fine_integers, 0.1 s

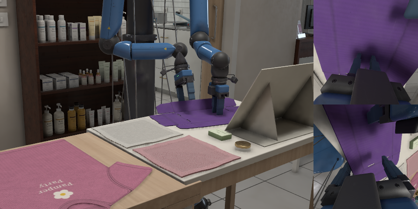R 335 -30 838, 41 -9 -91, 89 -17 42, 94. L 434 67 795, 1 0 -100, -98 21 -1, 29. Base. Camera 1690 -1088 1272, -80 53 -26, 55 84 2
33460,-2967,83809,21470,17669,3813,9400,43394,6691,79482,-19752,24370,-70,2886,0,0,0

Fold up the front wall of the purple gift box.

34046,-2977,84285,21258,17966,3878,9400,43079,6827,78561,-19773,24397,-4,2968,8,1,1
